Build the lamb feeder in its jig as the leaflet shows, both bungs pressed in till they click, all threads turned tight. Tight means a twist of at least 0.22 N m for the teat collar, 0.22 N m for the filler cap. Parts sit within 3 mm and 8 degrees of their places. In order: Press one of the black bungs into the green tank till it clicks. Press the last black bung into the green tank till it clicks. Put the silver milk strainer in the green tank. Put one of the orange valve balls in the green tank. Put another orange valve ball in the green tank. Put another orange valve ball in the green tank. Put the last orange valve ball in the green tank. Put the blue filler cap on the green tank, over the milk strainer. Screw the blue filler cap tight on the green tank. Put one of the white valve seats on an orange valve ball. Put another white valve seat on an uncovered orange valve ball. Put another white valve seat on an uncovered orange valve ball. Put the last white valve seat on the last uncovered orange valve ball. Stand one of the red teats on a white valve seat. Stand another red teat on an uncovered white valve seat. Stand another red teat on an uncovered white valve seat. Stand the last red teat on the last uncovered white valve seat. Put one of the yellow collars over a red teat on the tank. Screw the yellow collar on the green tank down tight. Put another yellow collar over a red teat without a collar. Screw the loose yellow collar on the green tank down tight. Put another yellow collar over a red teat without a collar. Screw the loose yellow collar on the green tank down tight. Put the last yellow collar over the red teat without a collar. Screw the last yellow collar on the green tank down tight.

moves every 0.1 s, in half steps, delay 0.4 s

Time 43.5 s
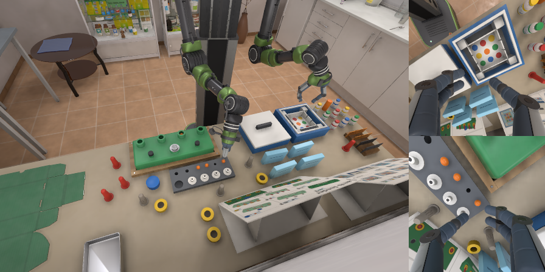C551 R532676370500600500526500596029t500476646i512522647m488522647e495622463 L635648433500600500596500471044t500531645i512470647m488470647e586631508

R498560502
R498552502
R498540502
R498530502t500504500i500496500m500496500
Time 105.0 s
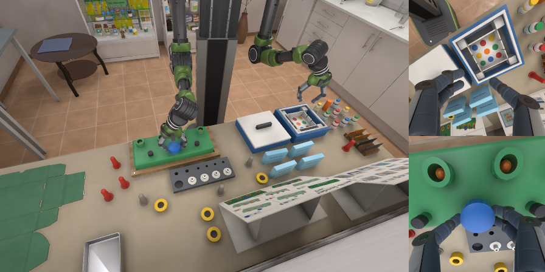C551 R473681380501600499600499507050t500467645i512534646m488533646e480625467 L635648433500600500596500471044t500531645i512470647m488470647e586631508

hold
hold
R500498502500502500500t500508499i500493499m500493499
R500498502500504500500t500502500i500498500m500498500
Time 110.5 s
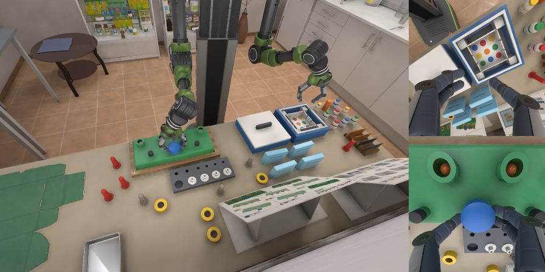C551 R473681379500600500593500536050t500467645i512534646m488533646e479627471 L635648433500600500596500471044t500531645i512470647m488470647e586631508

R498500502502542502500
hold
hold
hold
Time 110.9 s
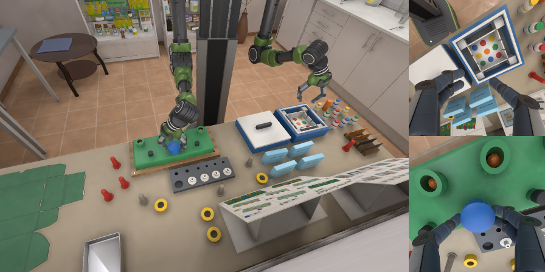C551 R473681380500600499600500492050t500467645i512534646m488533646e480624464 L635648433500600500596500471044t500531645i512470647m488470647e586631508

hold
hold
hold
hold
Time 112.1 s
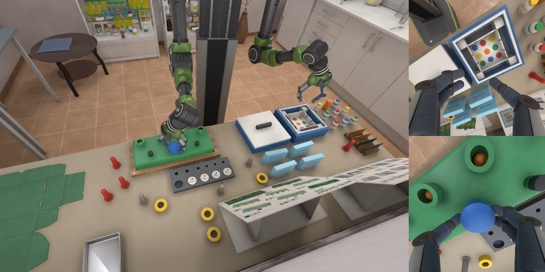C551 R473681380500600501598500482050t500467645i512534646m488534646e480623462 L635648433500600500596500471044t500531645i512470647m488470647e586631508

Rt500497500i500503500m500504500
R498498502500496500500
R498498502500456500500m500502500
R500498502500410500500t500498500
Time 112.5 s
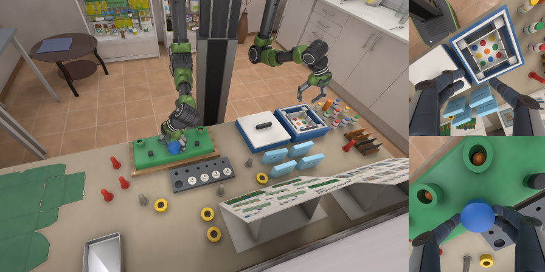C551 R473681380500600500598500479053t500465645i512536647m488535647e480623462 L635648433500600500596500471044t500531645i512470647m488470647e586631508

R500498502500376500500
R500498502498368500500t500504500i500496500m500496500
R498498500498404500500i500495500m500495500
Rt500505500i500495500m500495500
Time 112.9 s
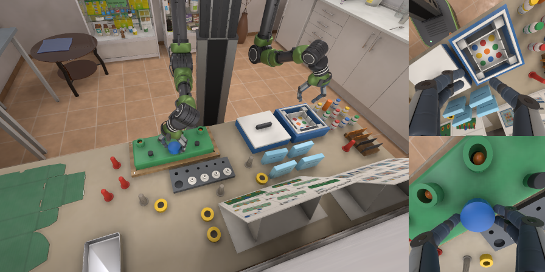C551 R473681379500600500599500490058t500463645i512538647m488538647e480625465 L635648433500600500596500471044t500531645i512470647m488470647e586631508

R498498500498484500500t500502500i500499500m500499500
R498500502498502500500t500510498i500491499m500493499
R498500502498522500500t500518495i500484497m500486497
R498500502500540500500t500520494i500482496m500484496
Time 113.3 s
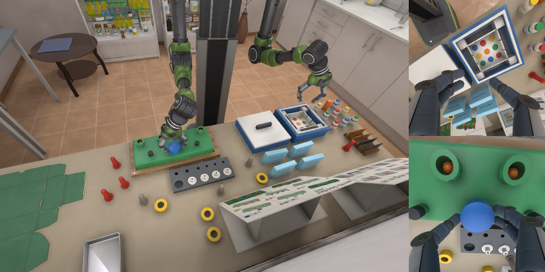C551 R474680379500600501585500552054t500464645i512535647m488535647e479628474 L635648433500600500596500471044t500531645i512470647m488470647e586631508

R498500502500538500500t500519495i500482496m500483496
Rt500517496i500484497m500485497
Rt500515497i500486498m500487498
Rt500514497i500487498
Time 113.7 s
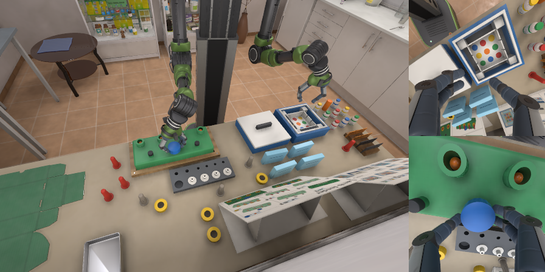C551 R474681379500600500587500550050t500467645i512535647m488534646e479627474 L635648433500600500596500471044t500531645i512470647m488470647e586631508

Rt500513497m500488498
Rm500489498
Rt500512498
hold
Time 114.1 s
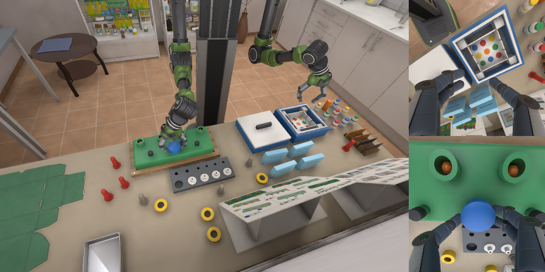C551 R473681379500600500592500539050t500467645i512535647m488534646e479627472 L635648433500600500596500471044t500531645i512470647m488470647e586631508

hold
R498500502
hold
hold
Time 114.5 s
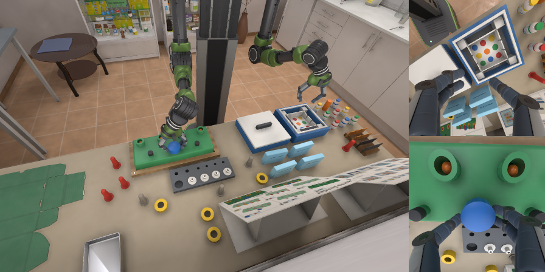C551 R473681379500600500592500539050t500467645i512535647m488534646e479627472 L635648433500600500596500471044t500531645i512470647m488470647e586631508

hold
Rt500508499i500492499m500493499
Rt500502500i500498500m500498500
Rt500499500i500501500m500501500
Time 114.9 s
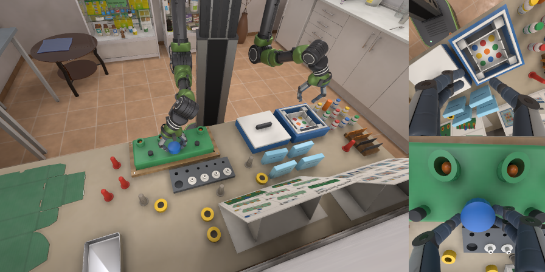C551 R473681379500600500592500539050t500467645i512534647m488534646e479627472 L635648433500600500596500471044t500531645i512470647m488470647e586631508

Rt500498500i500503500m500502500
Rt500497500i500504500m500503500
Rt500494500i500505500m500505500
Rt500494500i500505500m500505500
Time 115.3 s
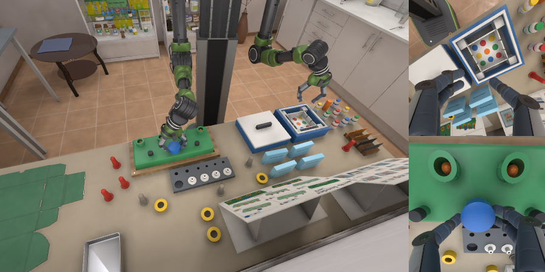C551 R473681380500600500592500538052t500466645i512535647m488535646e479627472 L635648433500600500596500471044t500531645i512470647m488470647e586631508

Ri500502500
hold
hold
hold
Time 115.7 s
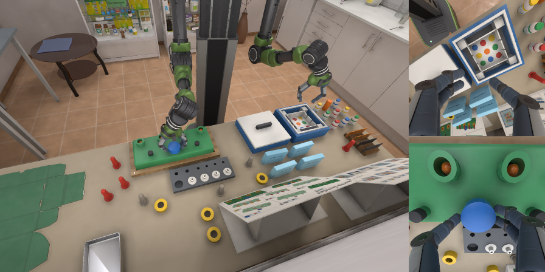C551 R473681379500600500593500537061t500461645i512540647m488538646e479627472 L635648433500600500596500471044t500531645i512470647m488470647e586631508

hold
R500476502500492500500
R502454498500484500500t500504500i500496500m500496500
R516442477500476500500t500512500i500488500m500488500
R532446451500470500500t500512500i500488500m500488500
R551460422500464500500t500512500i500488500m500488500
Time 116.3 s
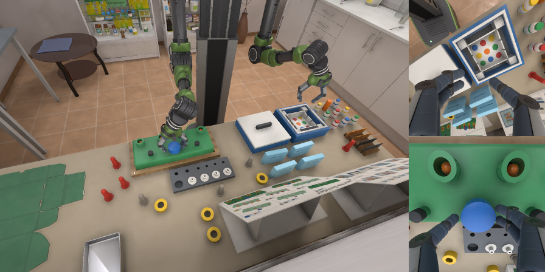C551 R473680379500600500592500538065t500459645i512541647m488541646e479627472 L635648433500600500596500471044t500531645i512470647m488470647e586631508

R560474406500460500500t500501500i500499500m500499500
R566484396500460500500t500507499i500494499m500495499
R568490396500460498500t500503500i500496500m500497500
R563496401498462498500t500504500i500495500m500495500
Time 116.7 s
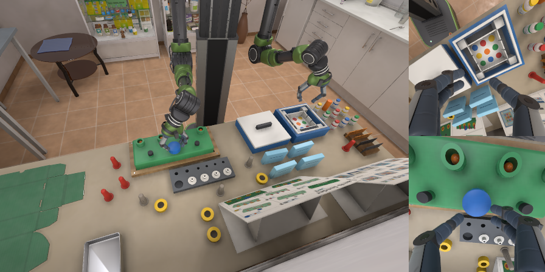C551 R478672373500600500585500552042t500471645i512529647m488530647e481625467 L635648433500600500596500471044t500531645i512470647m488470647e586631508

R557500412498466498500t500502501i500496500m500496501
R544510431498470498500t500505499i500496499m500497499
R533518447498476498500t500514496i500489497m500490497
R521524470t500503499i500497499m500497499
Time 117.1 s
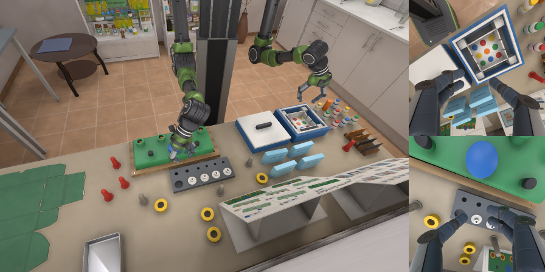C551 R489670356500600501571500570033t500475645i512525647m488525646e485618453 L635648433500600500596500471044t500531645i512470647m488470647e586631508

R510522486498492500500t500496501i500502501m500501501
R504516497
hold
R498502502
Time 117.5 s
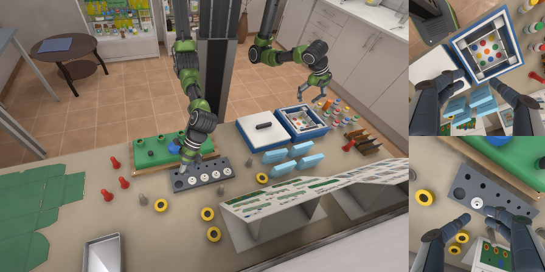C551 R495673345500600501560500580016t500484643i512517645m488518645e488613444 L635648433500600500596500471044t500531645i512470647m488470647e586631508

hold
hold
R498520502
R499542504
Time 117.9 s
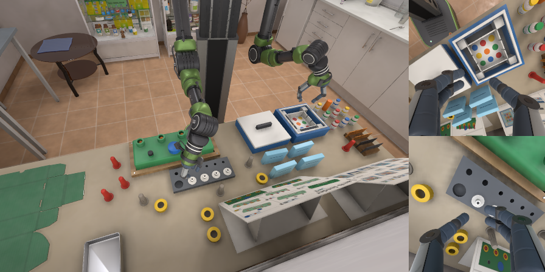C551 R496675345500600500559500581028t500477645i512522647m488522646e488612443 L635648433500600500596500471044t500531645i512470647m488470647e586631508

R497560505
R499564504
R498560502
R498552502
R500540502
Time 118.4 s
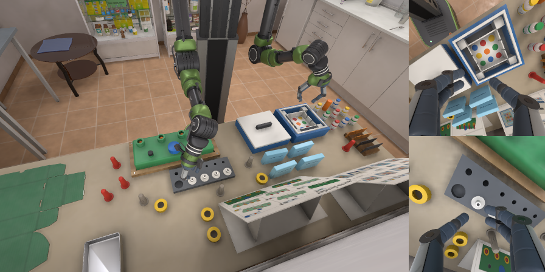C551 R495680345500600500559500581028t500477645i512522647m488522646e488612443 L635648433500600500596500471044t500531645i512470647m488470647e586631508

R499530504t500503500i500496500m500496500
R499518504t500504500i500495500
Ri500495500m500495500
R500502502t500504500i500495500m500495500
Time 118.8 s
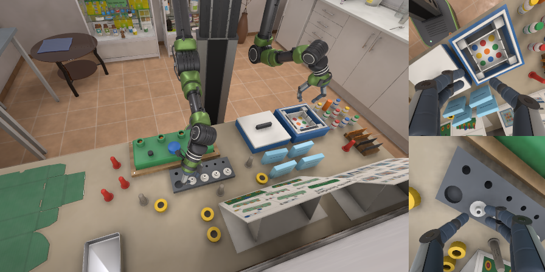C551 R495690345500600500559500581028t500477645i512522647m488522646e488610441 L635648433500600500596500471044t500531645i512470647m488470647e586631508

Rt500504500i500495500m500495500
Ri500495500m500495500
R498498502t500504500i500495500m500495500
Rt500504500i500495500m500495500
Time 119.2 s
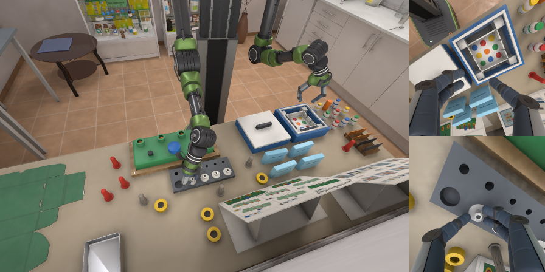C551 R495692345500600500559500581019t500481645i512517647m488517646e489610440 L635648433500600500596500471044t500531645i512470647m488470647e586631508

Ri500495500m500495500
Rt500499501i500497500m500501500
Rt500502499i500497499m500497499
Rt500506497i500496497m500495497
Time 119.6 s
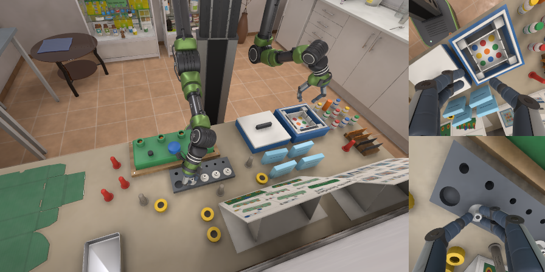C551 R495692345500600500559500581009t500485645i512511647m488512647e489610440 L635648433500600500596500471044t500531645i512470647m488470647e586631508

hold
R498488502t500505498i500497498m500495498
R498470502t500504499i500497499m500496499
R488452510
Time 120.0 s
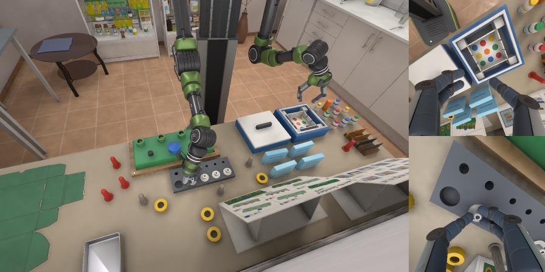C551 R495692345500600500559500581007t500486645i512509647m488511647e489610440 L635648433500600500596500471044t500531645i512470647m488470647e586631508

R468438524
R440436541500502500500
R417436558t500505498i500496499m500495498
R401440569t500506498i500495499m500494498
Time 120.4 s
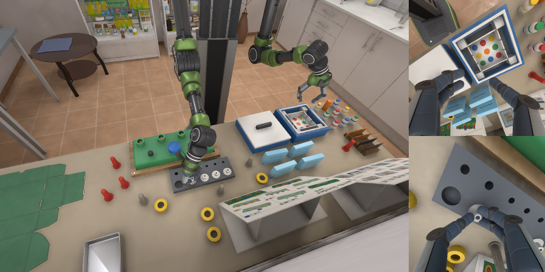C551 R495689345500600500559500581006t500487645i512509646m488511646e488611442 L635648433500600500596500471044t500531645i512470647m488470647e586631508

R392442575502502500500
R388444577502504500500i500495498
R388444577m500494498
R388444577
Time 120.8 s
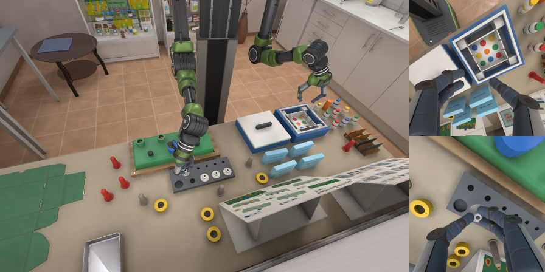C551 R484678353500600499560501580006t500487645i512509647m488511646e482619453 L635648433500600500596500471044t500531645i512470647m488470647e586631508

R388444575500502500500
R388444577
R388446577500504500500
R392448575
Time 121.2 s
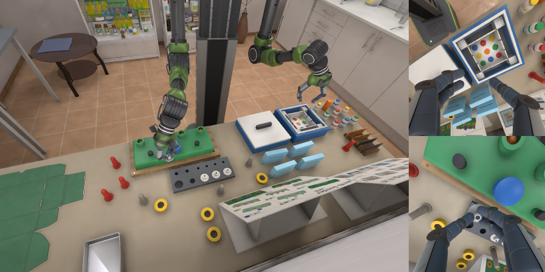C551 R465669365500600500561500579006t500487645i512509646m488510647e476625465 L635648433500600500596500471044t500531645i512470647m488470647e586631508

R399454571
R410466561
R426484552502502502500t500505498i500497499m500495498
R446500538t500504498i500498499
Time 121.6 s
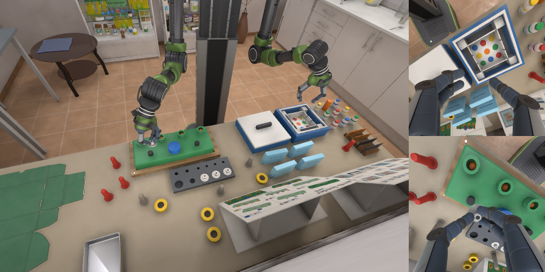C551 R447660377501600499562500578006t500487645i512509646m488510647e472627474 L635648433500600500596500471044t500531645i512470647m488470647e586631508

R469514522
R488520510t500504499
R497518505i500497499m500496498
R500512502
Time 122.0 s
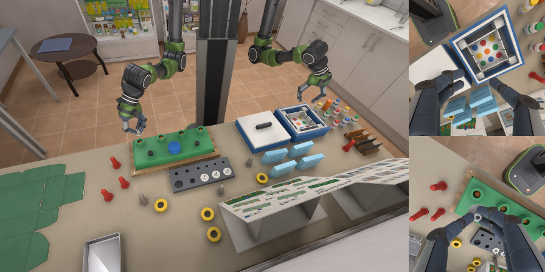C551 R434657386501600500563500578006t500487645i512509647m488510647e470628478 L635648433500600500596500471044t500531645i512470647m488470647e586631508

hold
hold
hold
R501522504
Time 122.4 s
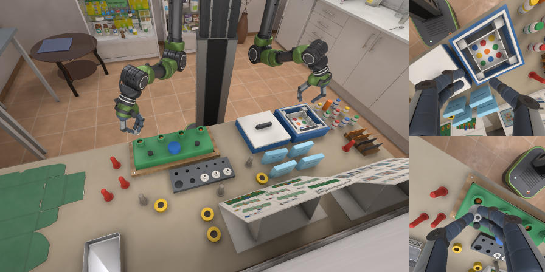C551 R432660387500600500563500577006t500487645i512509647m488511646e470629479 L635648433500600500596500471044t500531645i512470647m488470647e586631508

R499546506
R499562506
R499564504
R500556502
R500548502498500500500
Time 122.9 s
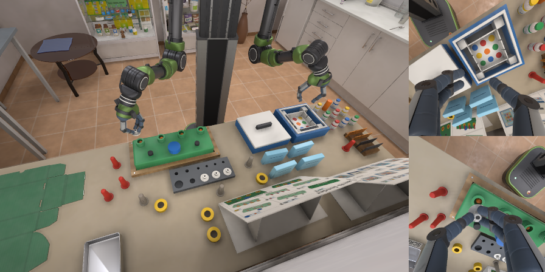C551 R432662387500600500563500577006t500487645i512509647m488511646e470629480 L635648433500600500596500471044t500531645i512470647m488470647e586631508

R500536502
R501526504
R500514502
R500506502
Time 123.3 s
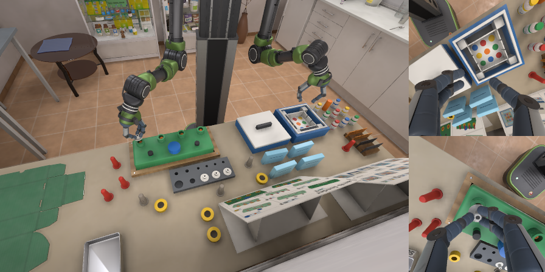C551 R432672387500600500563499577006t500487645i512509647m488511646e471629482 L635648433500600500596500471044t500531645i512470647m488470647e586631508

hold
hold
Ri500498499m500497499
Rt500501500i500499500m500499500
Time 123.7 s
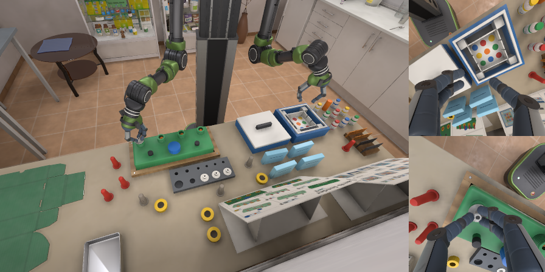C551 R432676388500600500563500577006t500487645i512509647m488511646e471629483 L635648433500600500596500471044t500531645i512470647m488470647e586631508

Rt500499500i500501500m500501500
Rt500498500i500502500m500502500
Rt500496500i500504500m500503500
Rt500495500i500505500m500504500
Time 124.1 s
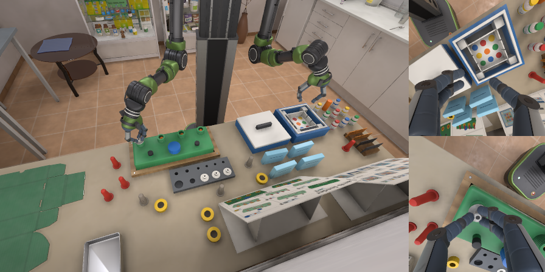C551 R432676387500600500563500577006t500487645i512509647m488511646e471629483 L635648433500600500596500471044t500531645i512470647m488470647e586631508

Rt500492500i500512500m500510500
Rt500494500i500509500m500508500
hold
hold
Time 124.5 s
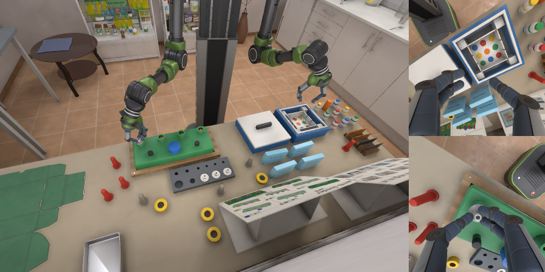C551 R432676387500600500563500577012t500484645i512512647m488513647e471629483 L635648433500600500596500471044t500531645i512470647m488470647e586631508

hold
hold
R508476501500496500500
R520456496500492500500
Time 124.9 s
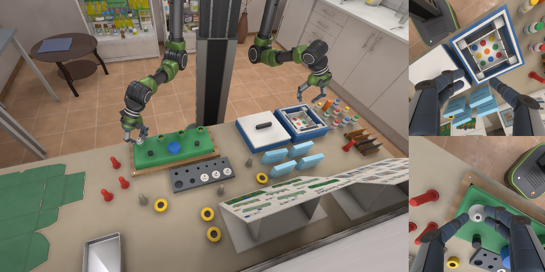C551 R432676387500600500563500577028t500477645i512522647m488522647e471629483 L635648433500600500596500471044t500531645i512470647m488470647e586631508

R550450487500488500500
R583462477500484500500
R612478467500482500500
R627488462500480500500
R635494461500480500500
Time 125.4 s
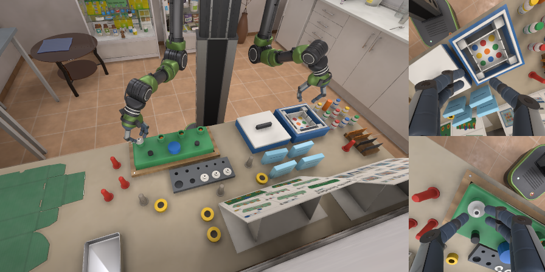C551 R435671387500600500561500580028t500477645i512522647m488522647e471629482 L635648433500600500596500471044t500531645i512470647m488470647e586631508

R635498461500480500500
R637500461500480498500
R635500461500480498500
R637498461500480498500
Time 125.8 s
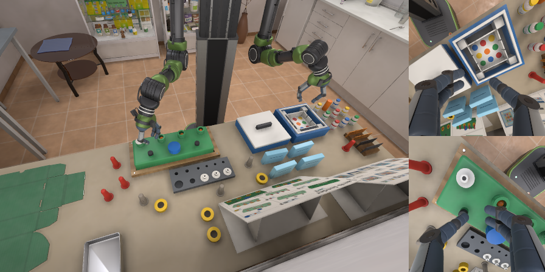C551 R454669381499600500552500586028t500477645i512522647m488522647e474629480 L635648433500600500596500471044t500531645i512470647m488470647e586631508

R638498463500480498500
R638498463500478498500
R636500463500478498500
R635500461500478498500
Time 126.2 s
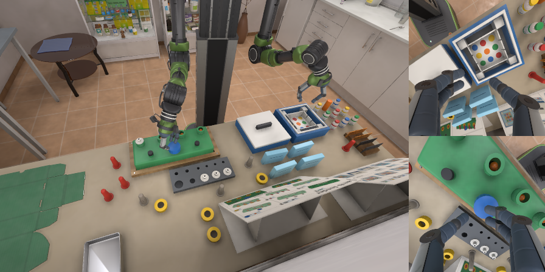C551 R477669374499600500542500591028t500477645i512522647m488522647e478628475 L635648433500600500596500471044t500531645i512470647m488470647e586631508

R635498461500480498500
R635498461500480500500
R635498461500480500500
R627502462500480498500
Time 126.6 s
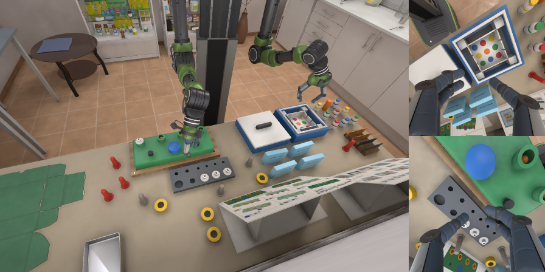C551 R499669367500600500530500595028t500477645i512522647m488522647e484625467 L635648433500600500596500471044t500531645i512470647m488470647e586631508

R616506467498482498500
R595514474498486498500
R572522481498488498500
R543526490500492498500
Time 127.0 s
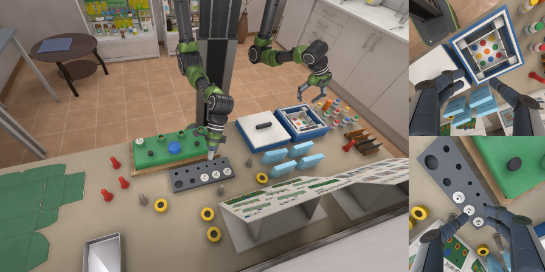C551 R522669361499600501519500598028t500477645i512522647m488522647e493620458 L635648433500600500596500471044t500531645i512470647m488470647e586631508

R520524496
R506516501
hold
hold
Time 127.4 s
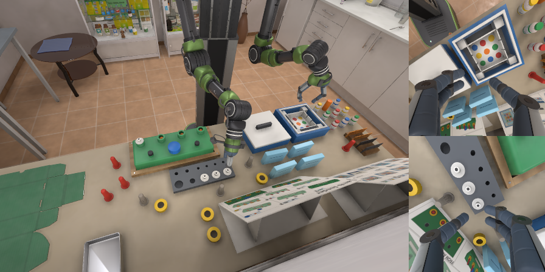C551 R535673356500600500512500599028t500477645i512522647m488522647e499615452 L635648433500600500596500471044t500531645i512470647m488470647e586631508

hold
R498522502
R498542502
R499560504
